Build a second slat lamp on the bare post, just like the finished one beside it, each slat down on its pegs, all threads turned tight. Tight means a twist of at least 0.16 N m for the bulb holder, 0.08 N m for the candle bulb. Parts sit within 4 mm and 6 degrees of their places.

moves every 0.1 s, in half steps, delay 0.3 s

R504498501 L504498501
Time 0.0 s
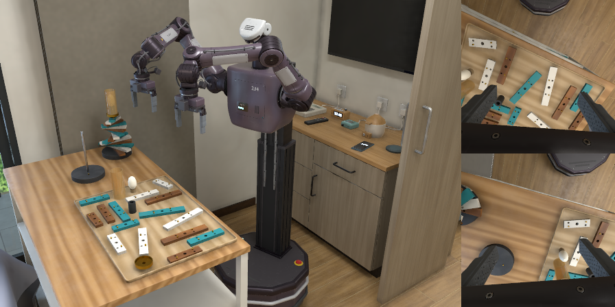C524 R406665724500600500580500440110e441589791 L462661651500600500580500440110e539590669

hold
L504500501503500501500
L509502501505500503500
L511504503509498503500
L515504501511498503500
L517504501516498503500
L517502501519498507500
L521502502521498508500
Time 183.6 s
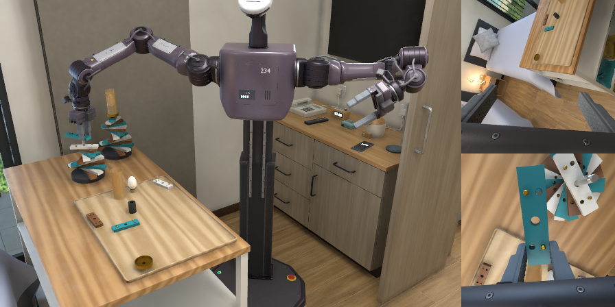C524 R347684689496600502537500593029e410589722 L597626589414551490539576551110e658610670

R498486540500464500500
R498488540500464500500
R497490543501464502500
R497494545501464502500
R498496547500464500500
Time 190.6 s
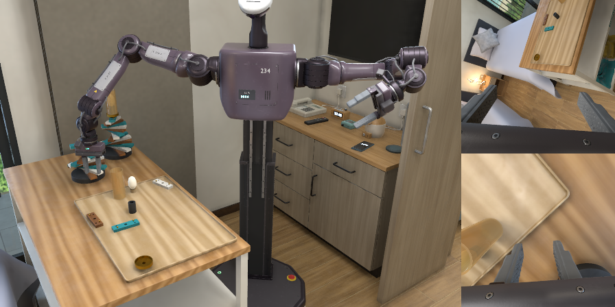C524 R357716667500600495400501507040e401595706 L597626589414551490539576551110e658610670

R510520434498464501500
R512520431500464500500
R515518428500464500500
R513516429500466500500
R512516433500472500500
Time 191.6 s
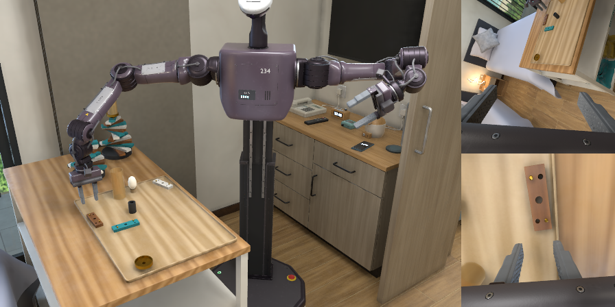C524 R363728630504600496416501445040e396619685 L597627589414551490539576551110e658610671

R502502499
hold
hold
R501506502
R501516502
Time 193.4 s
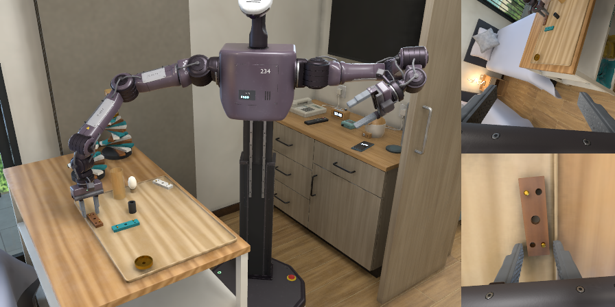C524 R364739625503600496418500442040e397627678 L597626589414551490539576551110e658610671

hold
hold
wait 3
R503492501
R503476501
R500460506
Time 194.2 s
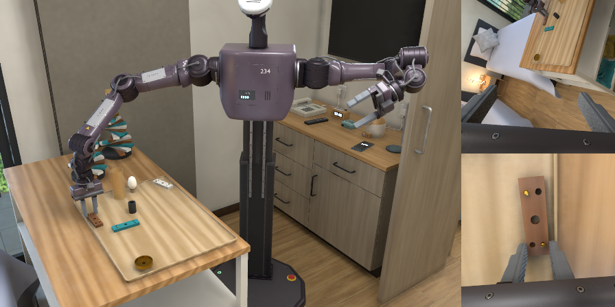C524 R364739625503600496418500442029e398627678 L597626589414551490539576551110e658610671

R499450515500504500500
R495446529499512498500
R490442547499518498500
R487440565500524500500
R485440578500528500500
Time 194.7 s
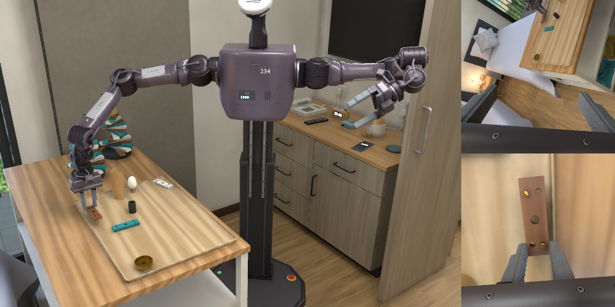C524 R364730627503600495417500444029e396622682 L597627589414551490539576551110e658610671

R483442585500530500500
R483446585499532498500
R483448585499534498500
R483448585500536500500
R482450583500536500500
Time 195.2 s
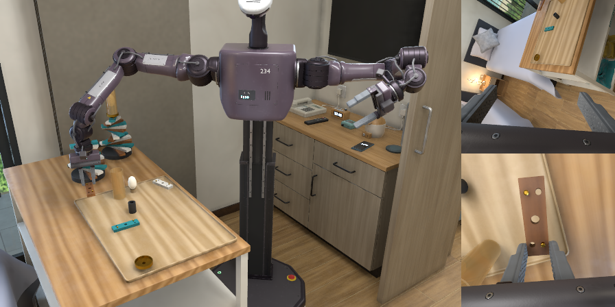C524 R359714647501600495406500467029e397605698 L597626589414551490539576551110e658610671

R482452583500534500500
R482452583500534500500e527470544
R482452583500536500500e527476544
R482454583500536500500
R483454585500536500500
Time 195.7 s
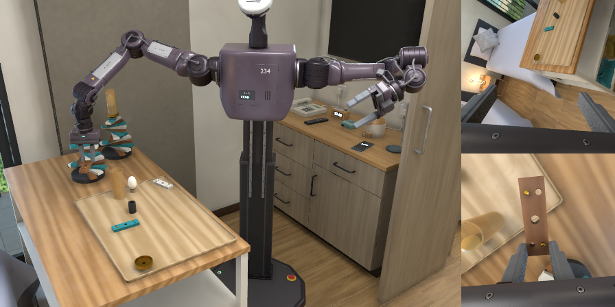C524 R354700670500600494400500501029e404591711 L597626589414551490539576551110e658610670

R482452588500534500500
R482452588499534498500
R482454590501534497500
R480456590502532499500e519492519
R482464588501526502500
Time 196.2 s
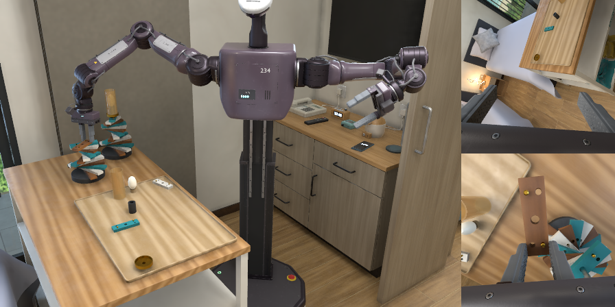C524 R349687693498600494406500535029e412584722 L597627589414551490539576551110e658610670

R484476581500522500500
R488490567500518500500
R490508549500512500500
R493520532500508500500
R496524514
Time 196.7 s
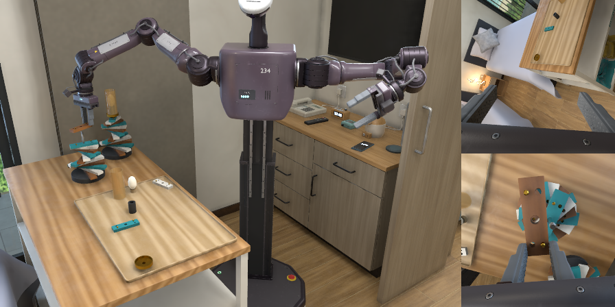C524 R344678716497600495419501558029e416581727 L597626589414551490539576551110e658610670

R499518504
hold
hold
hold
hold
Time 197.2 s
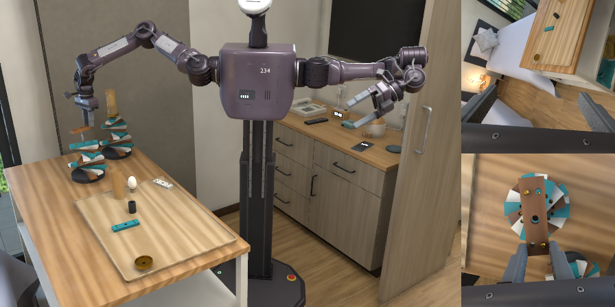C524 R342683722497600496422501562029e415584727 L597626589414551490539576551110e658610670

R503502503
R505504503500502500500
R503506501
R503506501501500502500
R503508501499500504500
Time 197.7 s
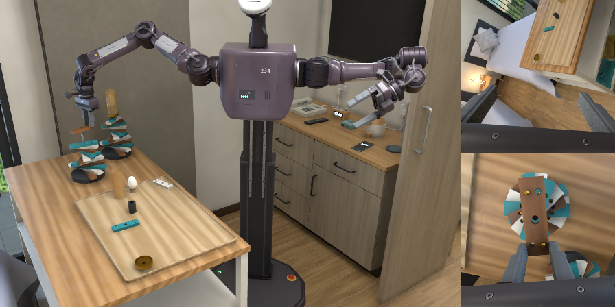C524 R342683722497600496422500562029e415584727 L597626589414551490539576551110e658610670

R503510501500500506500
R503508501499500504500
hold
R501498502
hold
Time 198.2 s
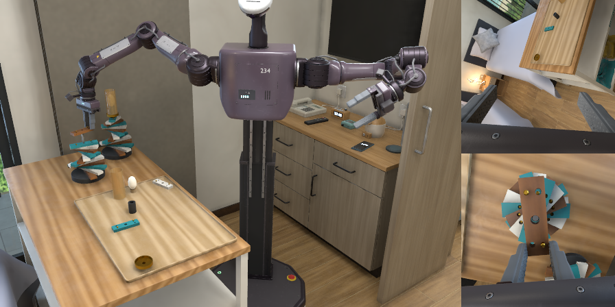C524 R343686722494600496422498563029e416585729 L597626589414551490539576551110e658610670

hold
hold
R503504501499500503500
R504508501499500504500
R503510503499500504500
R503514503
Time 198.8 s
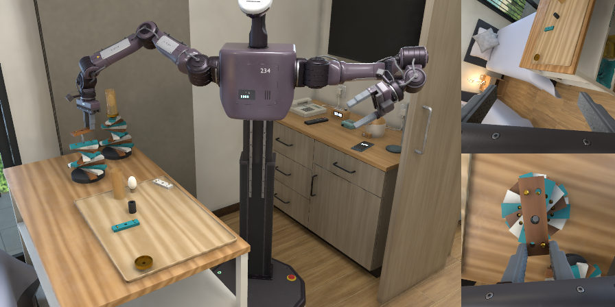C524 R343686722494600496422498563029e417585729 L597626589414551490539576551110e658610670

R501516502502498493500
R501518502502498487500
R501524502501500491500
R503530501
R503526501
